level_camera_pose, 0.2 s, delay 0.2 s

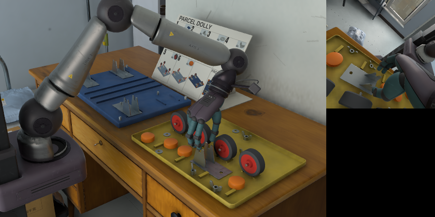R 119 581 971, -1 100 0, -77 0 -63, 45, tips 15 17 124, 24 77 125, 6 77 126, -10 40 67, -21 39 59. Base. Camera 661, 0 44 90, 100 0 0
R530645493499600500423500437045t500500500i500500500m500500500r500500500l500500500 B500500500

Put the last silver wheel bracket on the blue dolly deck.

R530653493500600500423500437045m500499500l500500499
